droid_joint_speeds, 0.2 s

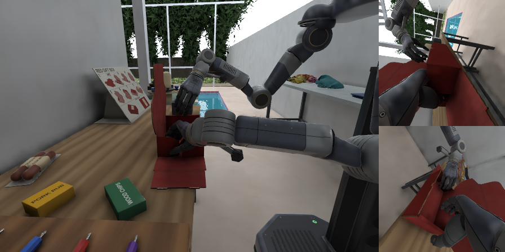R joints 8 41 -13 80 42 -89 -80, 588 -93 881, 42 -2 -91, 4 100 0, 70, tips 15 4 124, 21 89 126, 4 89 125, -13 90 122, -27 90 109. L joints 38 33 -46 71 80 -59 -112, 606 123 803, 66 -22 -72, 6 97 -25, 0, tips 10 -41 124, 21 -54 125, 3 -54 126, -13 -55 122, -28 -60 109. Torso joints 526. Base. Camera 521 658 1064, 7 -95 -32, -100 -7 -1

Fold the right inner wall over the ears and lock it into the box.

[-0.25, 0.48, 0.01, -0.64, -0.01, -0.26, 0.59, 0.27, 0.000, 0.000, 0.000, 0.000, 0.000, 0.000, 0.000, 0.000, 0.000, 0.000, 0.000, 0.000, 0.000, 0.000, 0.000, 0.00, 0.00, 0.00, 0.00, 0.00, 0.00, 0.00, 1.00, 0.002, -0.003, -0.005, 0.000, 0.000, 0.000, 0.000, 0.000, 0.000, 0.000, 0.000, 0.000, -0.006, -0.001, 0.000, 0.000, 0.000, 0.000, 0.00]
